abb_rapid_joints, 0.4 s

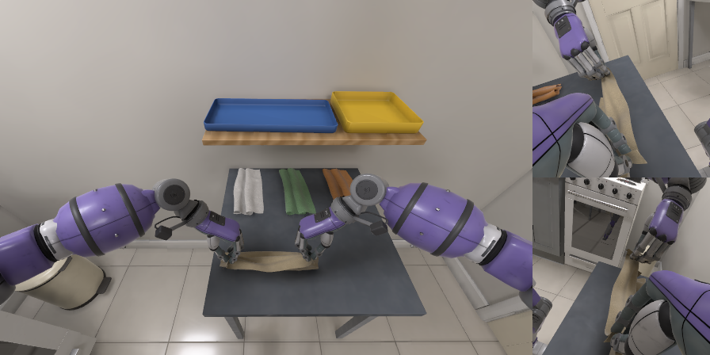R joints 59 47 -62 98 94 -69 -43, 364 -118 119, -29 0 -96, 10 99 -3, 0, tips 15 44 122, 21 56 125, 5 54 124, -13 51 122. L joints 63 47 -70 98 95 -63 -41, 362 100 110, -28 0 -96, -11 99 3, 0, tips 16 -44 122, 20 -57 125, 4 -53 124, -13 -51 122. Torso joints 496. Base. Head 0 45. Camera 131 0 632, 71 0 -70, 0 -100 0
T_ROB_R: MoveAbsJ [59.0,47.2,-61.6,98.1,94.5,-68.9,-43.0], vmax, fine, tool0;
T_ROB_R: g_MoveTo 0.0;
T_ROB_R: Set_thumb [15.3,43.7,122.4];
T_ROB_R: Set_index [20.7,56.1,125.0];
T_ROB_R: Set_middle [4.6,53.9,124.3];
T_ROB_R: Set_ring [-12.5,50.9,121.9];
T_ROB_L: MoveAbsJ [63.2,46.8,-69.5,98.3,95.2,-62.9,-40.9], vmax, fine, tool0;
T_ROB_L: g_MoveTo 0.0;
T_ROB_L: Set_thumb [16.1,-44.2,122.0];
T_ROB_L: Set_index [20.5,-57.3,125.2];
T_ROB_L: Set_middle [3.9,-53.4,123.8];
T_ROB_L: Set_ring [-12.8,-51.4,121.8];
Set_torso [495.6];
Set_base [0.0,0.0,0.0];
Set_head [0.0,44.7];

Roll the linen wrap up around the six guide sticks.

T_ROB_R: g_MoveTo 0.5;
T_ROB_R: Set_thumb [16.4,51.9,119.3];
T_ROB_R: Set_index [20.2,48.4,122.1];
T_ROB_R: Set_middle [4.7,52.3,123.6];
T_ROB_R: Set_ring [-12.5,51.7,121.9];
T_ROB_L: MoveAbsJ [63.7,46.1,-69.5,97.1,95.9,-64.0,-41.4], vmax, fine, tool0;
T_ROB_L: Set_thumb [17.2,-54.2,118.0];
T_ROB_L: Set_index [20.4,-48.1,122.0];
T_ROB_L: Set_middle [4.1,-52.0,123.2];
T_ROB_L: Set_ring [-12.8,-51.8,121.8];
Set_base [-0.2,0.0,0.0];
